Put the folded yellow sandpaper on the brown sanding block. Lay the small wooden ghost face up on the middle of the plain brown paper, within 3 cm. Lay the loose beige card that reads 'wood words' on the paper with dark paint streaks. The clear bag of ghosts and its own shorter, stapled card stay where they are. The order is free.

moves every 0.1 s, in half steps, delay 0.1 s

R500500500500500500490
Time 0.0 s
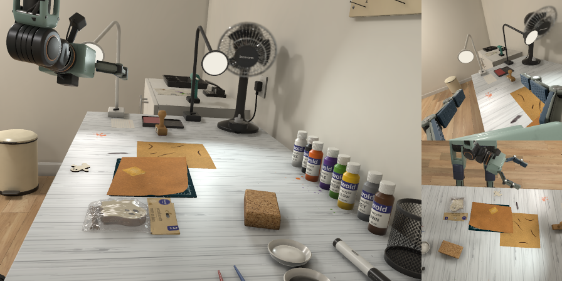C515 R432529484511526596599496490138e424423414

R509506493494504501500
R522518480486508505481
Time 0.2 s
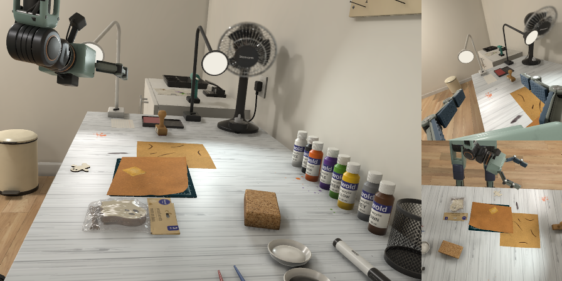C515 R433530483512528595599497489131e423422414

R528522472479512508500
R532522473473514510491
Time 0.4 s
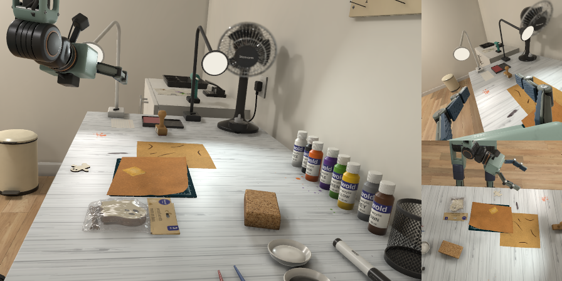C515 R436532480515535593599499485119e421420413

R530522474471516512500
R530520472471518512487
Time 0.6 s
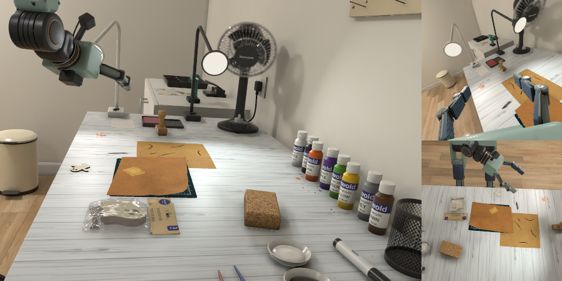C515 R440535476519548586597502478109e416415412

R533520471471518514500
R533520471471518514484
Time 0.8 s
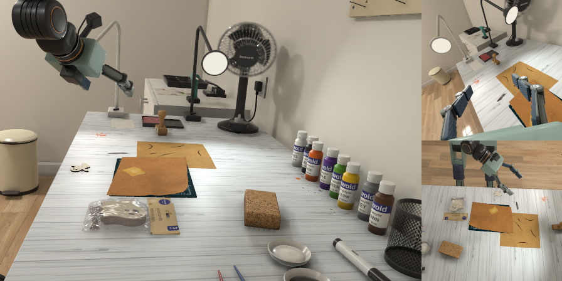C515 R443537474521556580596503473100e410412411

R535522469471518514500
R535522467473518512482
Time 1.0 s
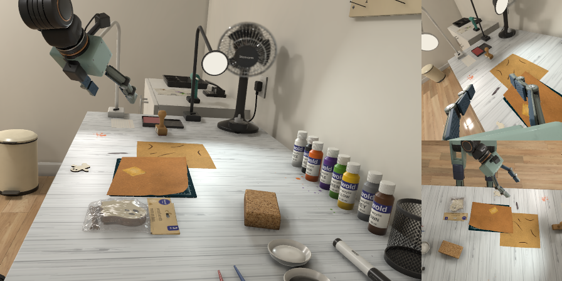C515 R447540470523565572594505466089e407409411

R537524465475520512500
R537528465475522514479
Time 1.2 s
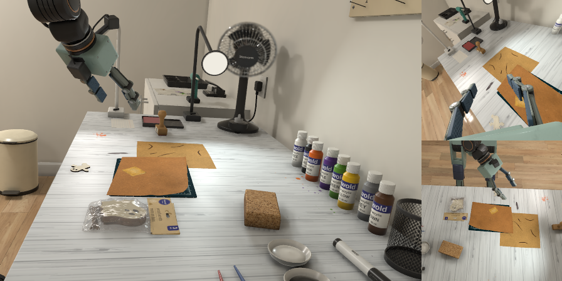C515 R451542466525573564591506458077e405408410

R539532465477524512500
R541540463477524510485
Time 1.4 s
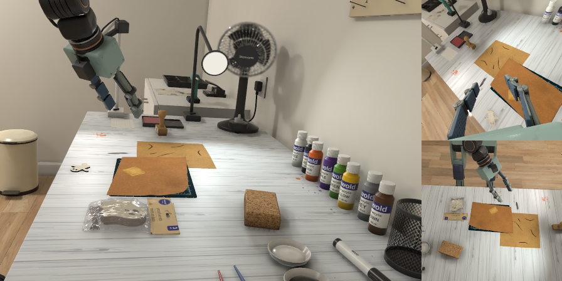C515 R455546463526579555586506450062e405409411

R539550463479526510500
R535560467481530508500
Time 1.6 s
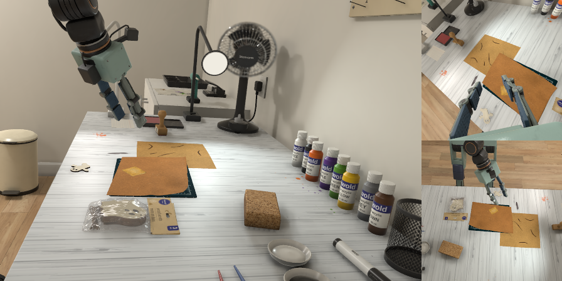C515 R460553457528586543579505439056e408411413

R528568474486530503500
R519574484490526499500
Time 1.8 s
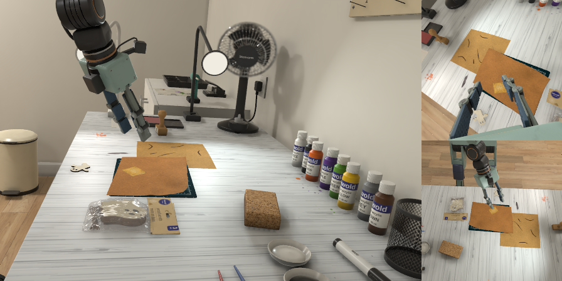C515 R462559455530588537574503432056e412415419

R513566489494518498500
R508552495498508496500
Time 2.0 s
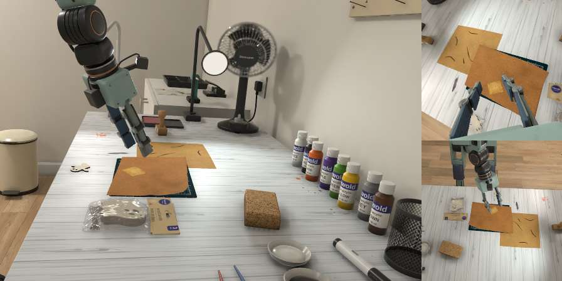C515 R464568454534588533568501427056e414420428

R504530498501502494500
R500512498
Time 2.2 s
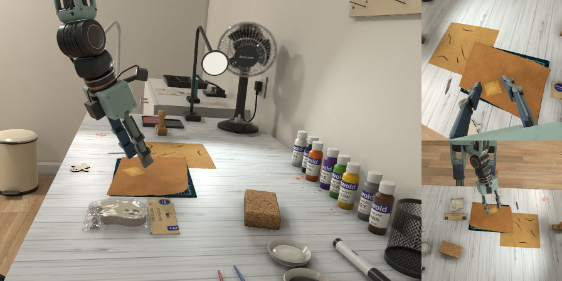C515 R464570454535588533568500427056e416424432

hold
R500500500
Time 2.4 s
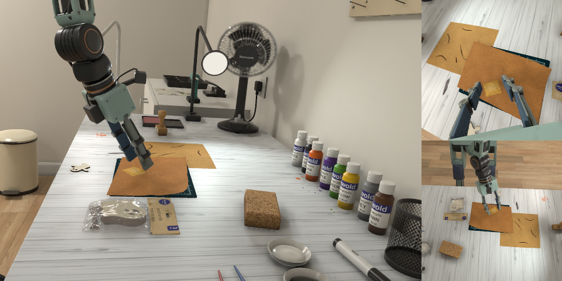C515 R464570453536587533568500426056e416424433

hold
R498502502
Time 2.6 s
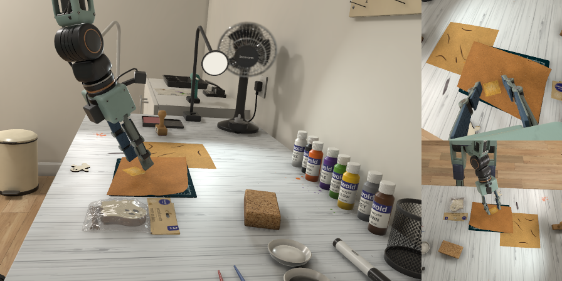C515 R464571454536587533568500426056e415424433

R496506500
R494508498
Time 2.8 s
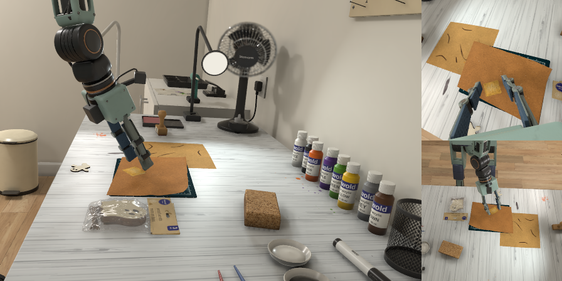C515 R464571454536587533568500426056e416425433

R494508498
R494506498
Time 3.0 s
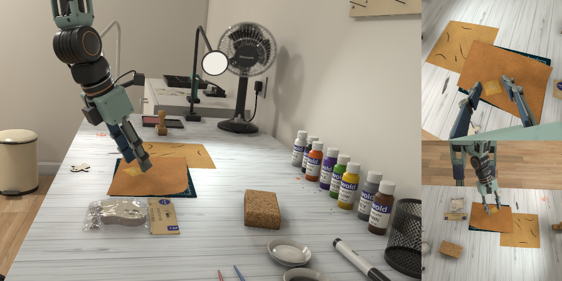C515 R463572453536587533568500427056e416425434

R494508498
R496508498
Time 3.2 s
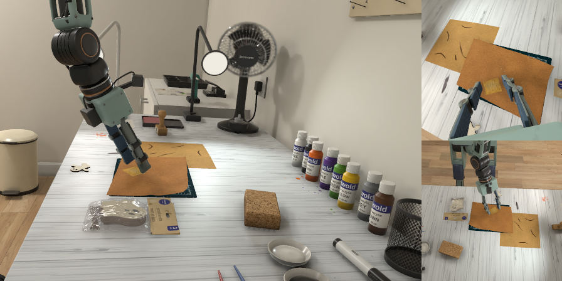C515 R463573453536587533568500427056e416426435

R498510500
R500510500
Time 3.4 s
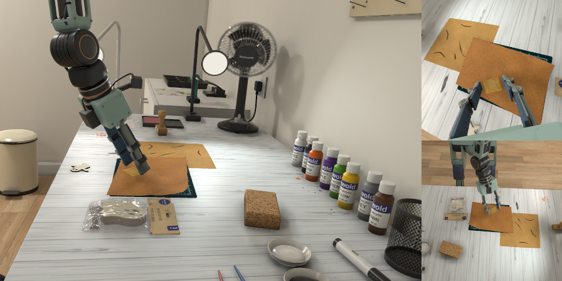C515 R462574453536587533568500426056e416427436

R500510500
R500510500
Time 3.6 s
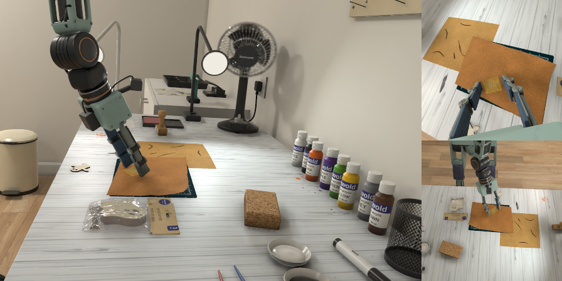C515 R463575453536587533568500427057e417428436

R500500500
hold
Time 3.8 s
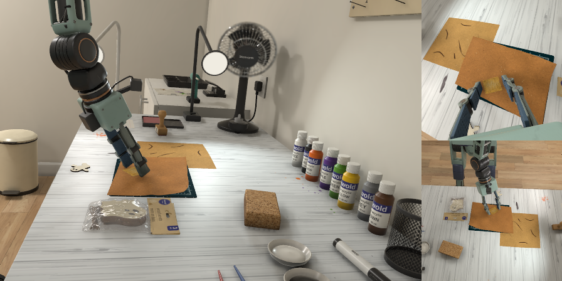C515 R462574453536587533568500427056e417427436

hold
hold
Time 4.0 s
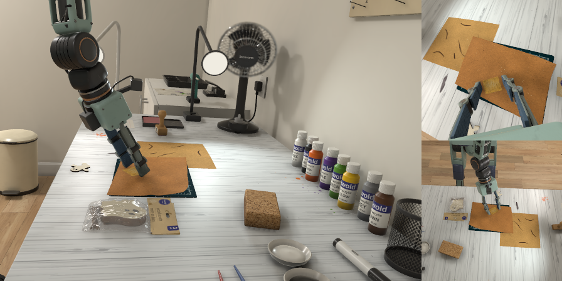C515 R463574453536587533568500427056e417427436

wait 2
R500500500500500500485
hold
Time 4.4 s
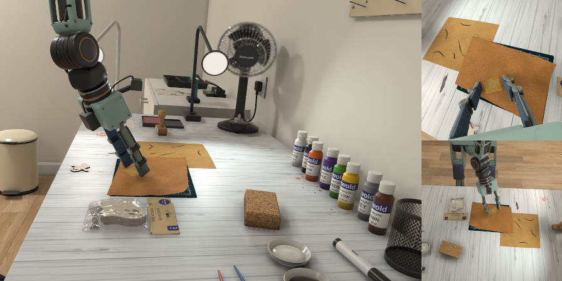C515 R463574453536587533568500427056e417427436

hold
hold
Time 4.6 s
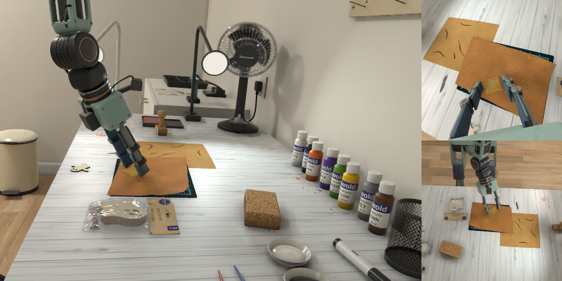C515 R463574453536587533568500427044e417427436

hold
hold
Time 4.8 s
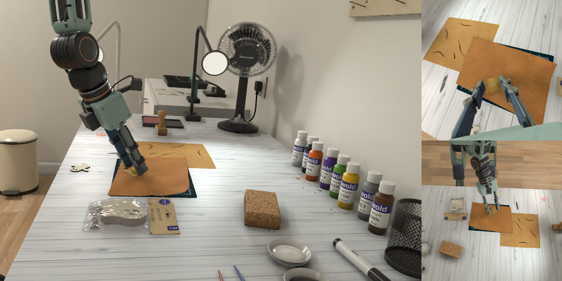C515 R463574453536587533568500427042e417427436

R500496500
R500490500
R500480500
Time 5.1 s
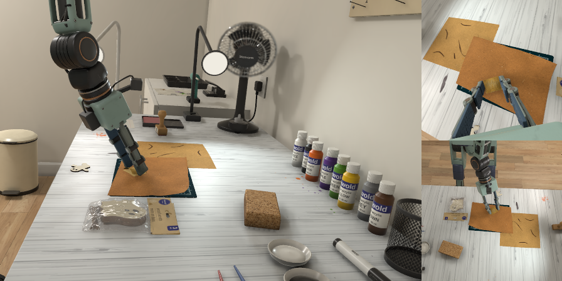C515 R463574453536587533568500427042e416426435

R500470500
R500472500
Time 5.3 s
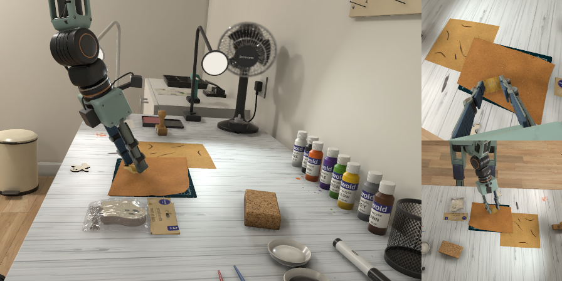C515 R462571453536587533568500427042e414424433

hold
R502498500
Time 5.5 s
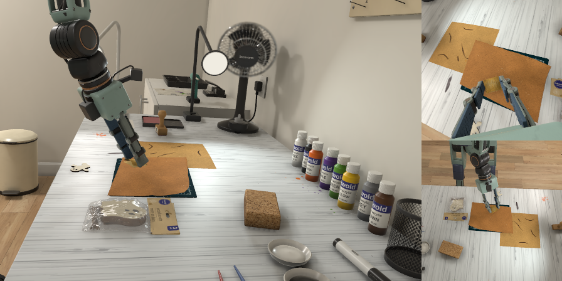C515 R462568453536587533568500427042e413422432

hold
hold
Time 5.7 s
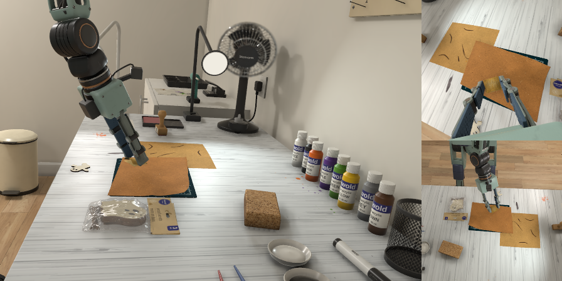C515 R463568453536587533568500427042e414422432

R521480486500504500500
R547460470500508500500
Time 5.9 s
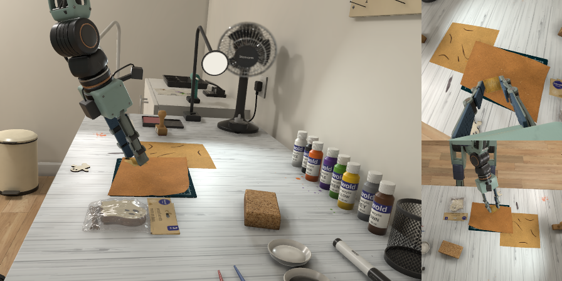C515 R463568453536587533568500426042e413421430

R570456458502512498500
R585464449502514496500
